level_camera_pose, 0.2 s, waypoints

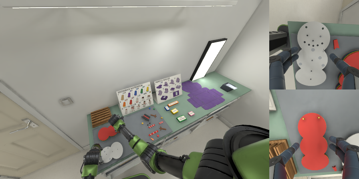R -180 873 422, -1 100 0, 41 0 -91, 80, tips 0 -49 145, 12 48 147, -12 48 147. L -273 893 192, 0 100 0, -38 -1 93, 83, tips 0 51 145, 12 -50 146, -12 -50 147. Base. Camera 1819, 0 68 74, 100 0 0
R455718355499600500541500409080t500500500i500500500m500500500 L432723298500600500462499593083t500500500i500500500m500500500 B500500500

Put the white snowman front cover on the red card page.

R455718355499600500541500409081t500499500i500501500 L432725297500600500462499593083m500501500
